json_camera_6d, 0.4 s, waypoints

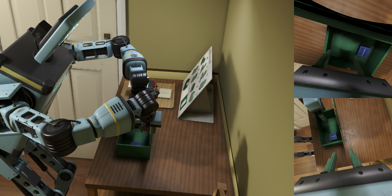R 3 127 1327, 4 52 85, 99 8 -9, 39. L -42 92 1593, -2 85 53, -6 53 -85, 70. Base. Camera 1041, 2 -85 -53
{"right": {"position": [0.003, 0.127, 1.327], "rotation": [0.110, -0.851, 0.514, 0.993, 0.076, -0.087], "gripper": 0.039}, "left": {"position": [-0.042, 0.092, 1.593], "rotation": [0.998, 0.045, -0.039, -0.057, 0.530, -0.846], "gripper": 0.070}, "base": [0.000, 0.000, 0.000]}

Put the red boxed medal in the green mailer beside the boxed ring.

{"right": {"position": [0.003, 0.126, 1.326], "rotation": [0.110, -0.851, 0.513, 0.993, 0.076, -0.087], "gripper": 0.039}, "left": {"position": [-0.027, 0.002, 1.719], "rotation": [1.000, 0.015, 0.019, 0.008, 0.533, -0.846], "gripper": 0.075}, "base": [0.000, 0.000, 0.000]}
